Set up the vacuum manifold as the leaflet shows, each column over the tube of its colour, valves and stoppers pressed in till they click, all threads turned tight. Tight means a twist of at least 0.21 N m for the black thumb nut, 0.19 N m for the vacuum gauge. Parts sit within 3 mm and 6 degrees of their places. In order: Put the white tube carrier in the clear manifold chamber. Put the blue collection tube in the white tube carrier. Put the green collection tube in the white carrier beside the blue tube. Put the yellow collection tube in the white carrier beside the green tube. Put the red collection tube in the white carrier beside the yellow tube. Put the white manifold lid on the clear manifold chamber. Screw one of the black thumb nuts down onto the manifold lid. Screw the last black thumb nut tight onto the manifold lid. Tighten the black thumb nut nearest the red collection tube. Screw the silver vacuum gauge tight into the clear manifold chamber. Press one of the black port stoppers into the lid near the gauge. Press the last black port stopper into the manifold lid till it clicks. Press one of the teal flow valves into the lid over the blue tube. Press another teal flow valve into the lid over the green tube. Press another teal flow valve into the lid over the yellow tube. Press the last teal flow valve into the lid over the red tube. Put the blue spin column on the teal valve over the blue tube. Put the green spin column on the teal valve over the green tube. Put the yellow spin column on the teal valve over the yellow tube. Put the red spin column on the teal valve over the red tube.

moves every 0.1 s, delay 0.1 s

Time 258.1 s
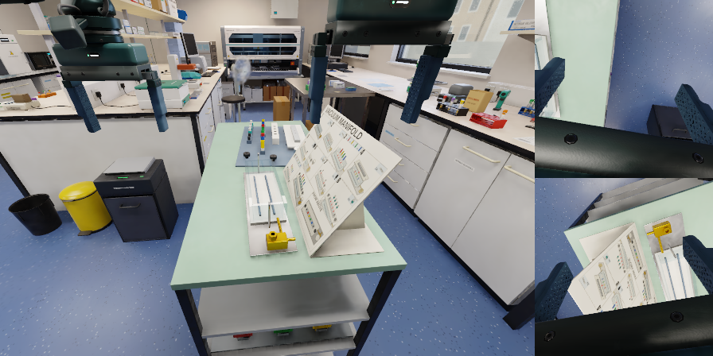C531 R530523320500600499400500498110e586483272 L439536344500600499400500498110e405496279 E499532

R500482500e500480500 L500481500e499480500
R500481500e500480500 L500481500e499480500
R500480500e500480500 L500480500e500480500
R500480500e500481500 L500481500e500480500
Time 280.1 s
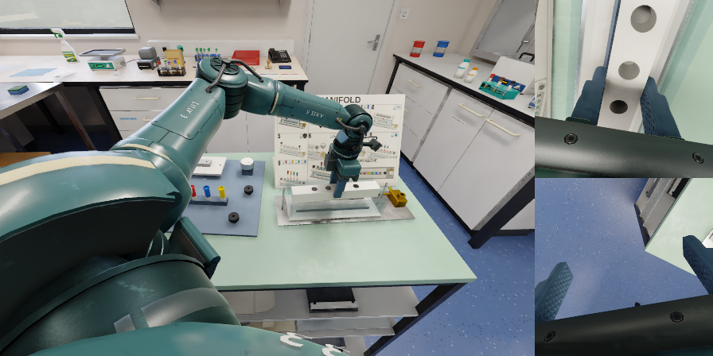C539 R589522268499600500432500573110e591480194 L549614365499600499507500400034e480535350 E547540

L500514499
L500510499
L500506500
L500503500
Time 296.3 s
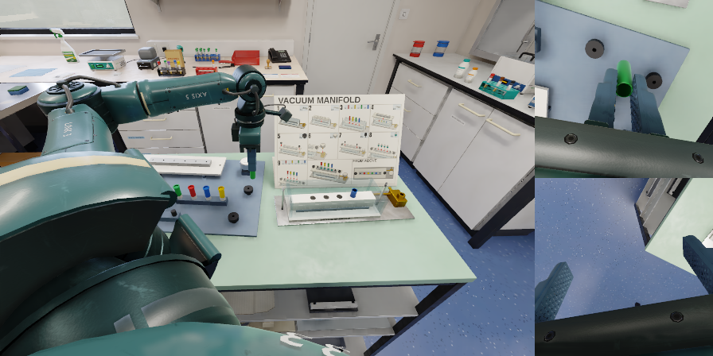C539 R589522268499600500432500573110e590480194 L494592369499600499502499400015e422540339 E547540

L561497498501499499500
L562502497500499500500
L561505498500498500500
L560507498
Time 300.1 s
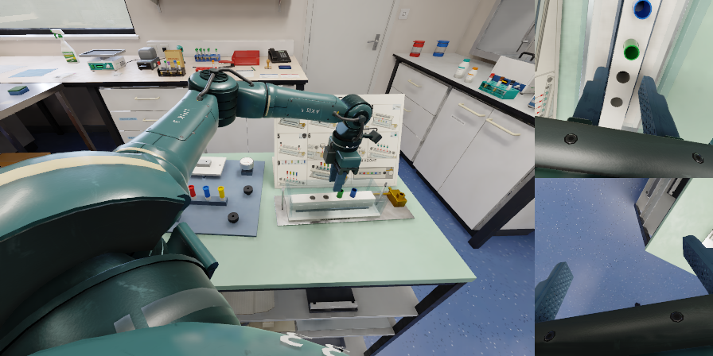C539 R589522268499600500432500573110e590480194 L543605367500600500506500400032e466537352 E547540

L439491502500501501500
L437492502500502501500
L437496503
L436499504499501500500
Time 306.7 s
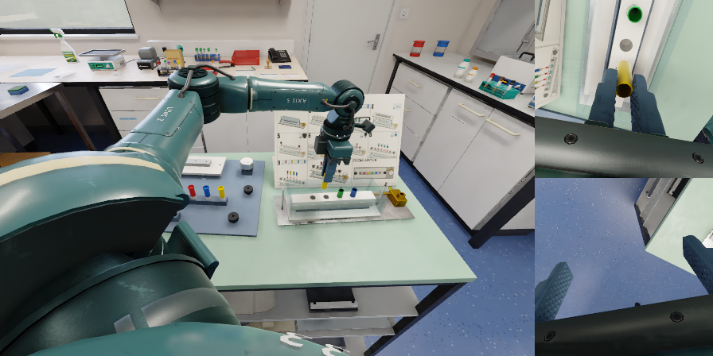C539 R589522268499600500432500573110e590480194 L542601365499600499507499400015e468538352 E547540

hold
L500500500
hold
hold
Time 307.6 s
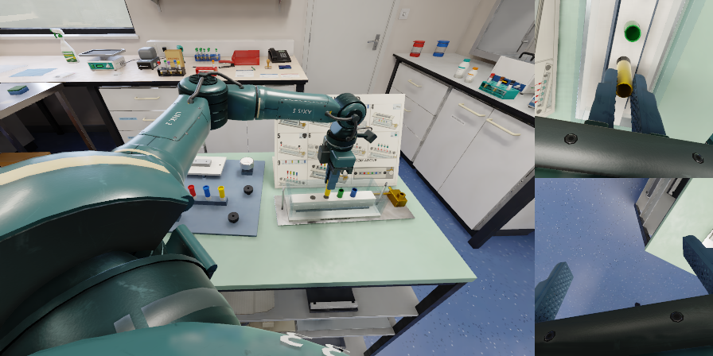C539 R589522268499600500432500573110e590480194 L544607365500600499507499400015e471541352 E547540

L500510500
L500512500
L500514501
L500512501
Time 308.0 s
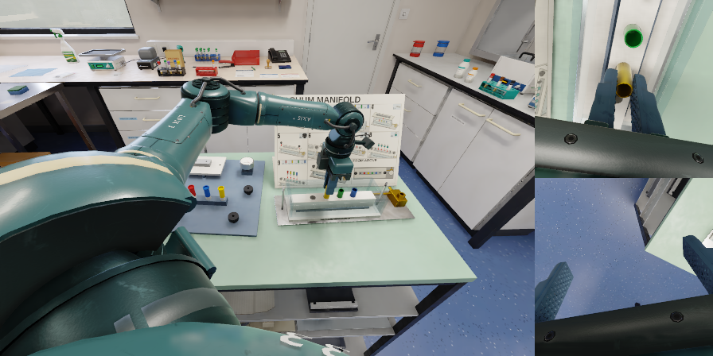C539 R589522268499600500432500573110e590480194 L544612365500600499507499400015e471543352 E547540

L500509500
hold
L500501500
hold
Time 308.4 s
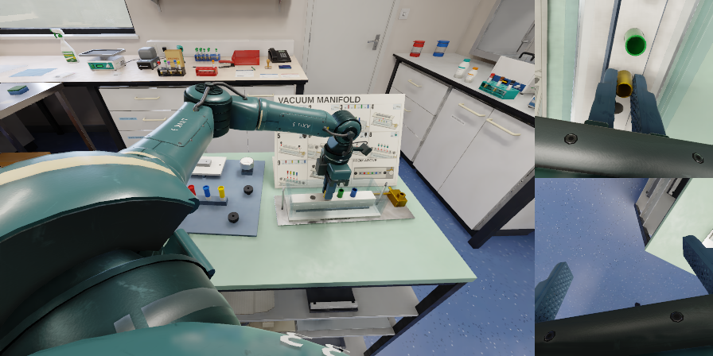C539 R589522268499600500432500573110e590480194 L544616365499600499507499400015e472545352 E547540

hold
L500500500500500500517
hold
hold
hold
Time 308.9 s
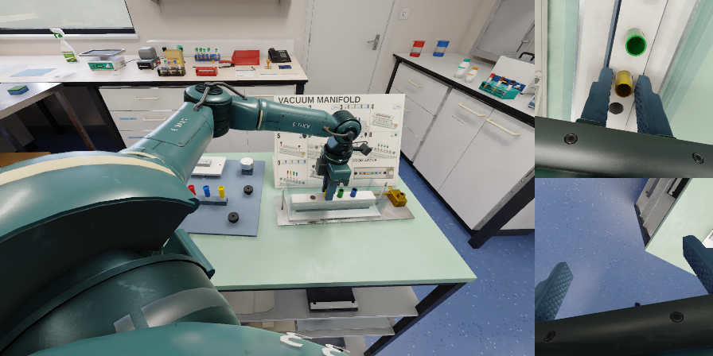C539 R589522268499600500432500573110e590480194 L544616365500600499507499400028e472545352 E547540

hold
hold
L500494500
L500483500
L489475500
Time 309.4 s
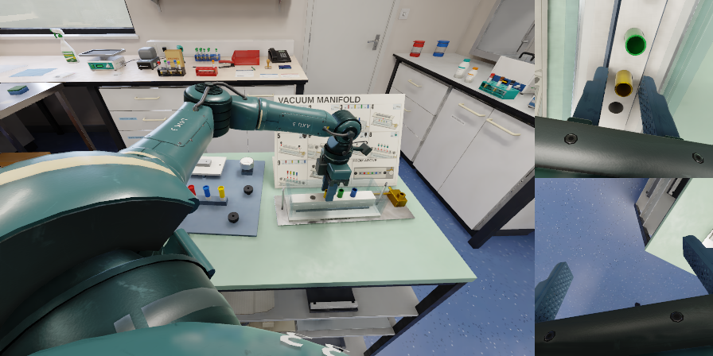C539 R589522268499600500432500573110e590480194 L544615365500600499507499400032e471544352 E547540

Re501500500 L470473500e468485501
L453476501500501500500
L442482501
L437488501500502500500
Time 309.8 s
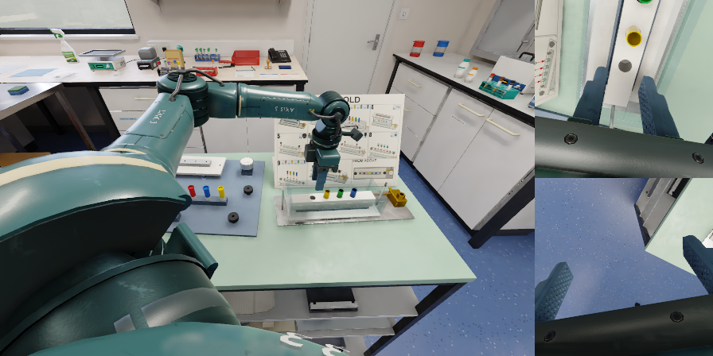C539 R589522268499600500432500573110e591480194 L529603366500600500506500400032e452539351 E547540

L436494502
L435498502499501501500
L434501501499501501500
L435502501500502500500
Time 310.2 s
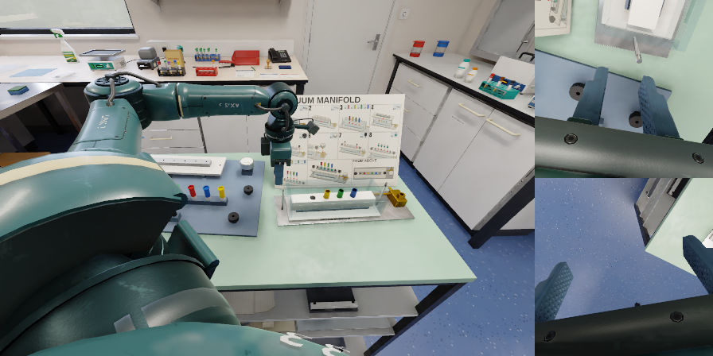C539 R589522268499600500432500573110e591480194 L500600366500600500504500400032e426541341 E547540

L435502501
L435502501499501501500
L435502501499502501500e463509460
L435502501
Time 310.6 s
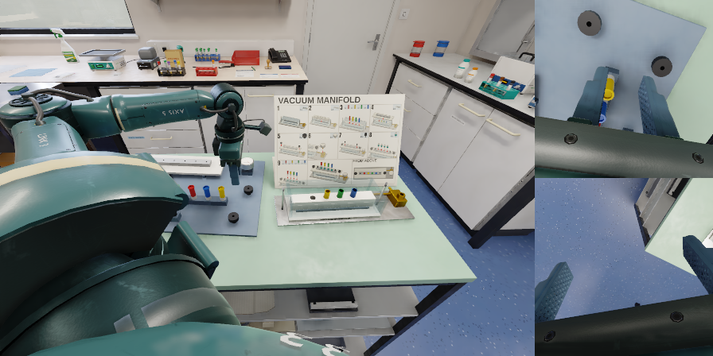C539 R589522268499600500432500573110e591480194 L471601367500600500502500400032e406544324 E547540

L436503501500501501500
L435502502500501501500
L436502501500502500500
L436502501e485506466
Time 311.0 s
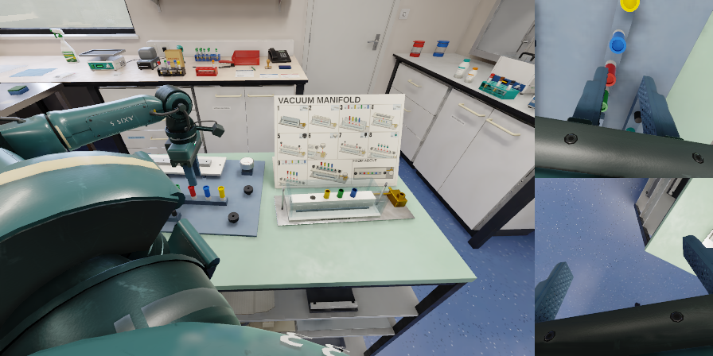C539 R589522268499600500432500573110e591480194 L446601367500600500500500400032e397545311 E547540

L435502502500501501500
L436502501500501501500
L440502501500502501500e494501481
L448502501
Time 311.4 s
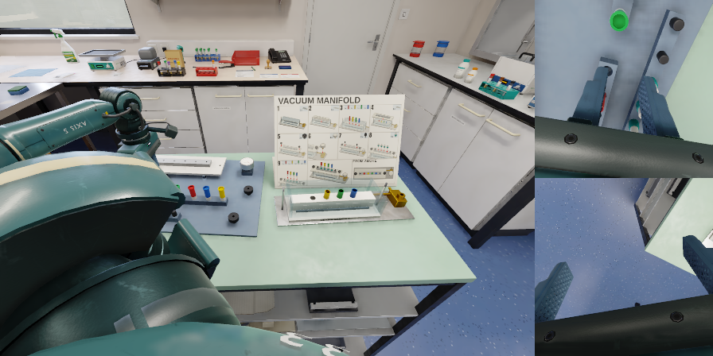C539 R589522268499600500432500573110e591480194 L414602368500600500497500400032e391547295 E547540

L462501501
L478500501
L491500501
hold
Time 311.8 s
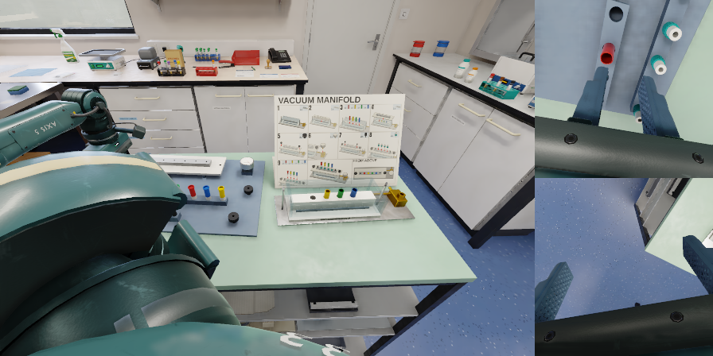C539 R589522268499600500432500573110e591480194 L400602368500600500496500400032e390546294 E547540

hold
hold
hold
hold
B503504498
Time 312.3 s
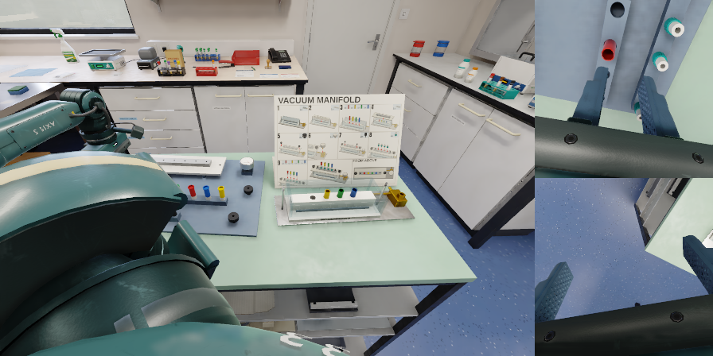C539 R589522268499600500432500573110e591480194 L400602368499600500496500400032e390546294 E547540

B506508495
B507510494
hold
L500500499
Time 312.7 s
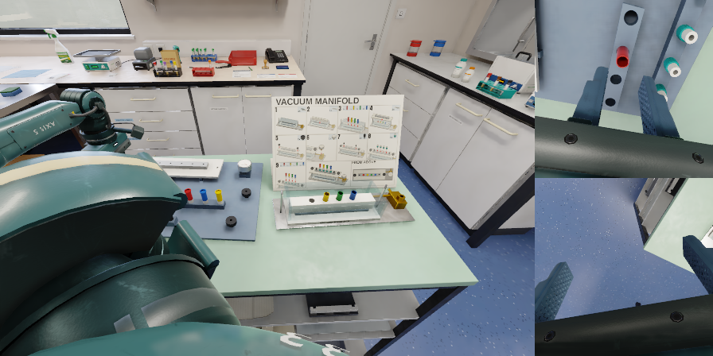C539 R589522268499600499432500573110e591480193 L400603368499600500496500400032e390546292 E547540

hold
hold
hold
hold
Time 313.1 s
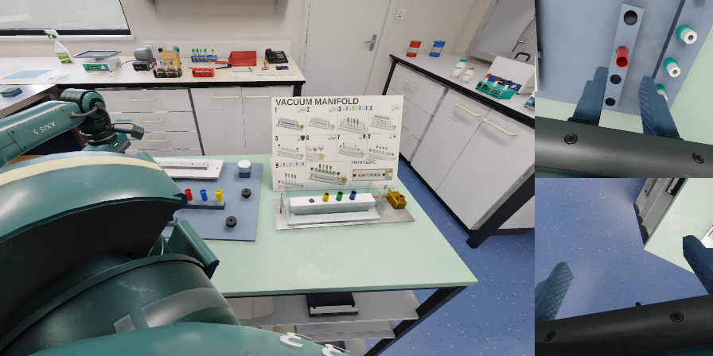C539 R589522268499600500432500573110e591480194 L400603368499600500496500400032e390546293 E547540

hold
hold
hold
hold
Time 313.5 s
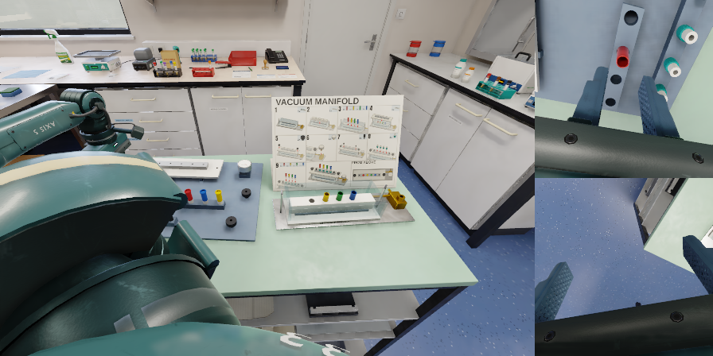C539 R589522268499600500432500573110e591480194 L400603368499600500496500400032e390546294 E547540

L500510500
L500519500
L500522501
L500521501
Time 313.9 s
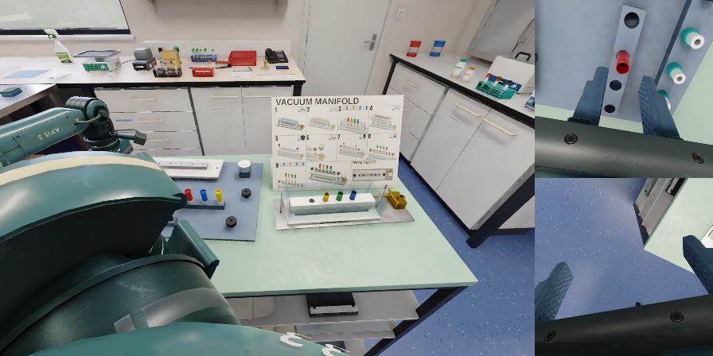C539 R589522268499600500432500573110e591480194 L400609368499600500496500400032e390547294 E547540

L500520501e501506502
L500518501e501507501
L500514500
L500509500
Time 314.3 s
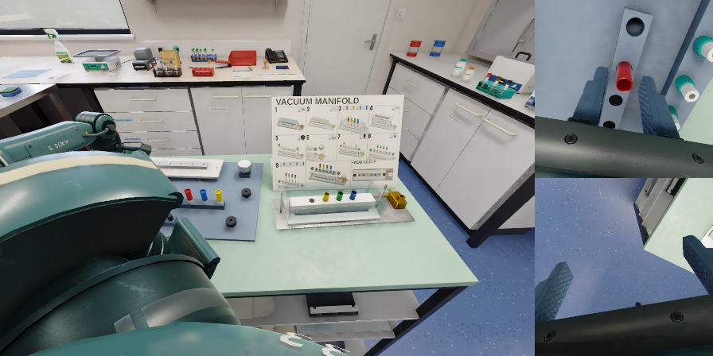C539 R589522268499600500432500573110e591480194 L400617368499600500496500400032e391549295 E547540

L500504500
hold
hold
L500500500500500500468
hold
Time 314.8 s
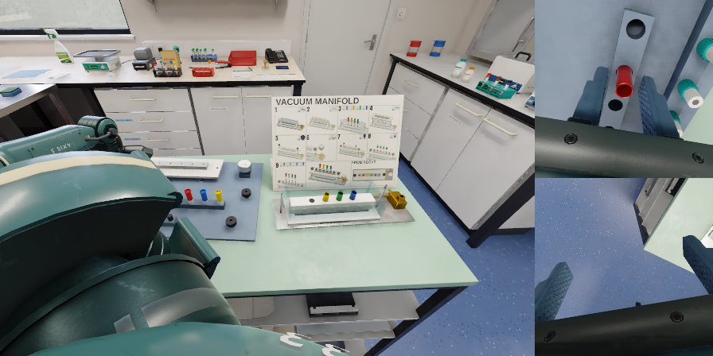C539 R589522268499600500432500573110e591480194 L400618368499600500496500400031e391549295 E547540

hold
hold
hold
hold
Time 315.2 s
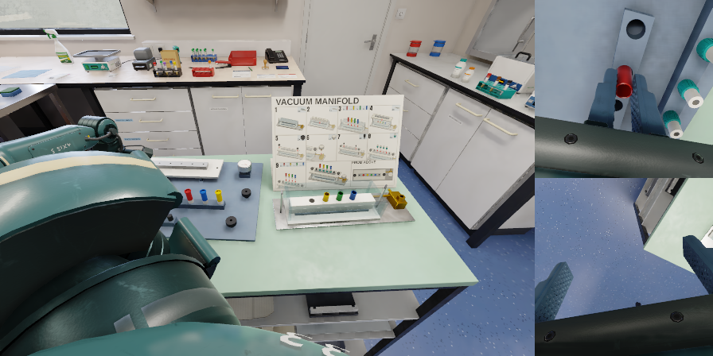C539 R589522268499600500432500573110e591480194 L400618369499600500496500400015e391549295 E547540

L500494500
L500484500
L509474499
L525467498500499500500e500496501
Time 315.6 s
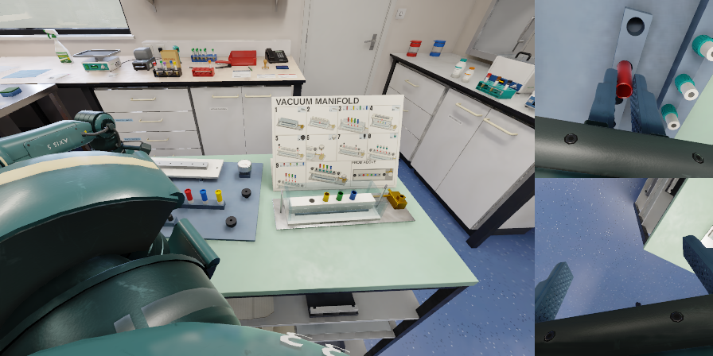C539 R589522268499600500432500573110e591480194 L401612368499600500496500400015e391547294 E547540

L541466498e501498504
L551470498500499500500e503497511
L557476497499499500500e505497517
L560484497499498499500
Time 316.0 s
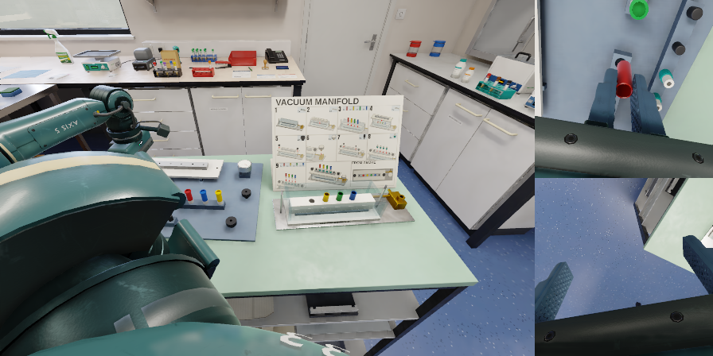C539 R589522268499600500432500573110e591480194 L419600367499600500498500400015e391547297 E547540

L562491497
L563494497500499500500
L564495497500498500500e518497536
L563495497e521498537
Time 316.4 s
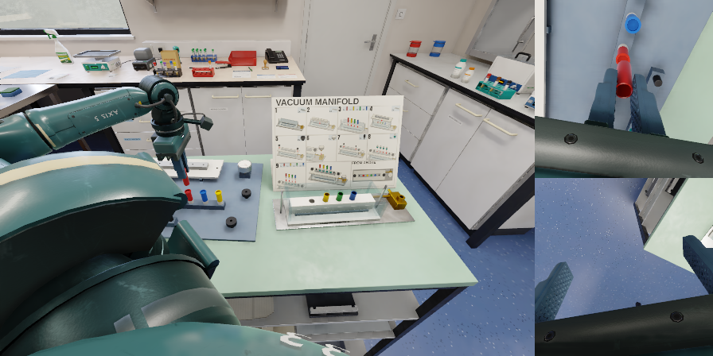C539 R589522268499600500432500573110e591480194 L450595366499600500501500400015e398544313 E547540

L562495497500498499500e527496539
L562495497e531495539
L563495497500499500500
L563495497500498500500
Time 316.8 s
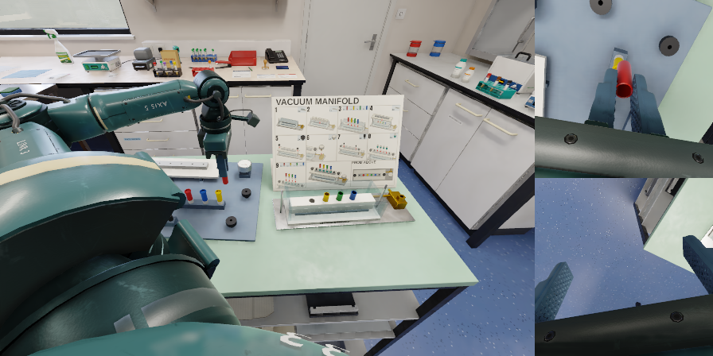C539 R589522268499600500432500573110e591480194 L479593364499600500503500400015e412542331 E547540

L563495497
L562496497500499499500
L563498496500498499500
L562502497e555494523
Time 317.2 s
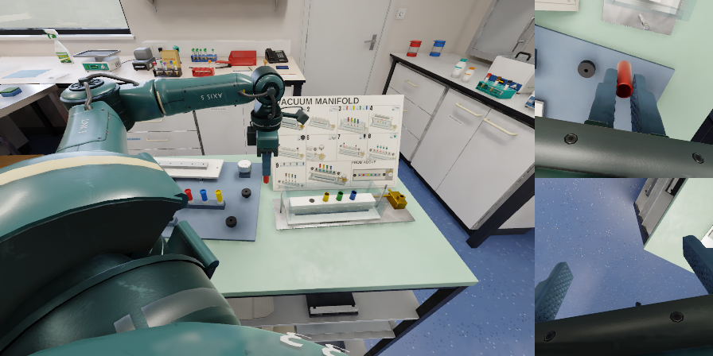C539 R589522268499600500432500573110e591480194 L506592363499600499506499400015e434539345 E547540

L560510497501499499500e554495518
L554520498501499499500
L540526498500499499500
L524525499500499499500
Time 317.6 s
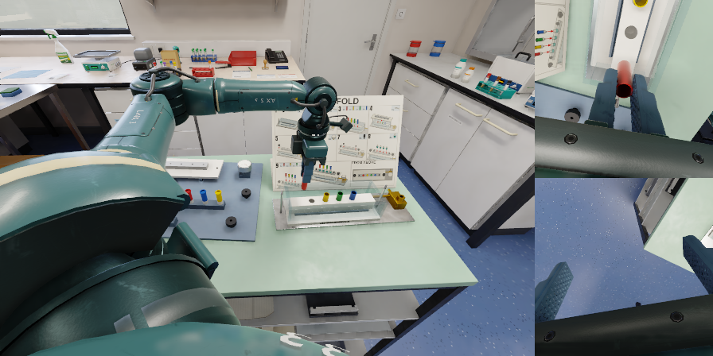C539 R589522268499600500432500573110e590480194 L530600361499600499508499400015e455540351 E547540

L511518501
hold
L500501500
hold
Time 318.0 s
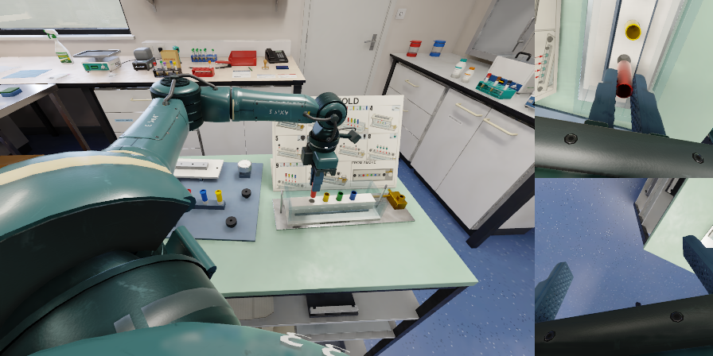C539 R589522268499600500432500573110e591480194 L533604361500600499508499400015e458542352 E547540

hold
L499504500
L499508500
L500510500
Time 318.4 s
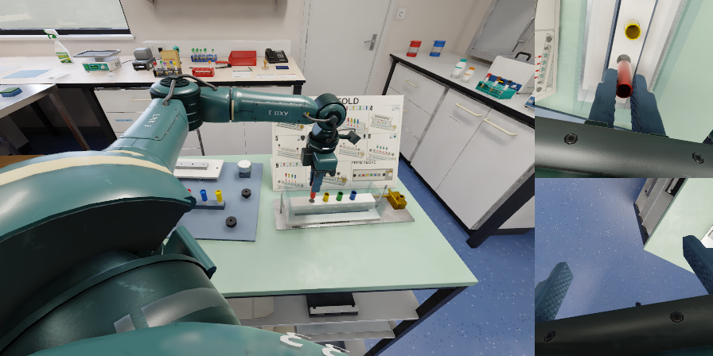C539 R589522268499600500432500573110e591480194 L532605361500600499508499400015e458542352 E547540

L501510501
L500510500
L500510500
L500512500
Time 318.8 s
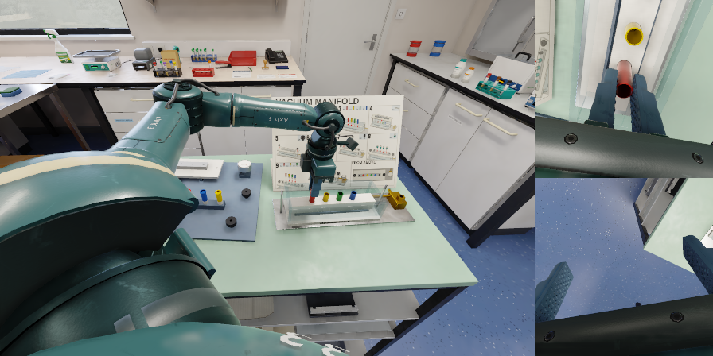C539 R589522268499600500432500573110e591480194 L532610361500600499508499400015e459543352 E547540

L500514500
L500512500
L500509500
hold
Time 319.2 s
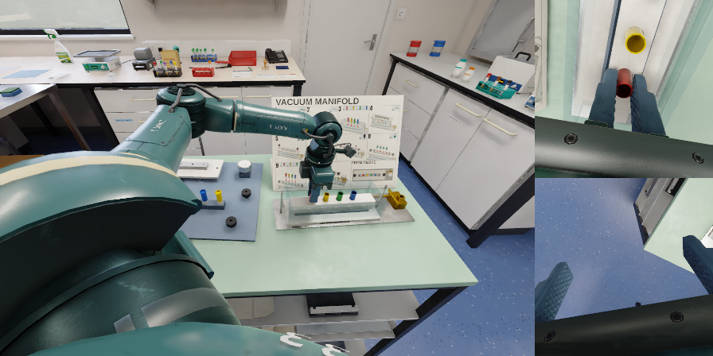C539 R589522268499600500432500573110e591480194 L533616361500600499508499400015e459546352 E547540

hold
L500500500
hold
L500500500500500500529
hold
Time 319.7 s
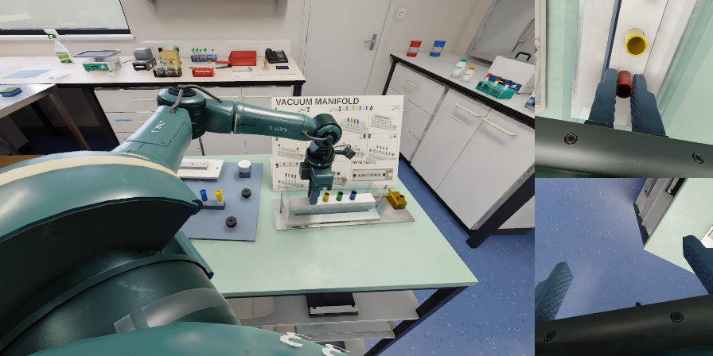C539 R589522268499600500432500573110e591480194 L533616361500600499508499400016e459546352 E547540

hold
hold
hold
hold
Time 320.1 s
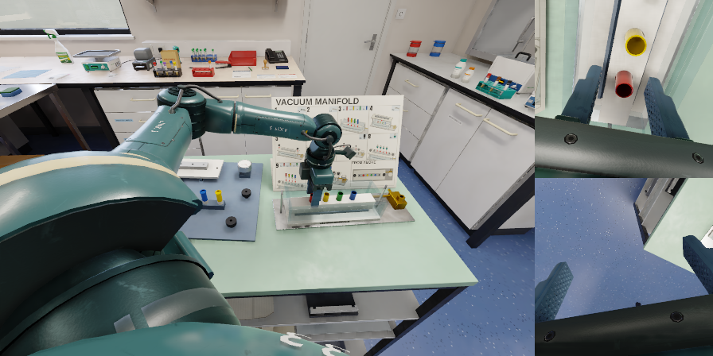C539 R589522268499600500432500573110e591480194 L533616361500600499508499400044e459546352 E547540

L500498500
L500489500
L497478501
L484472507
L469471513500501500500
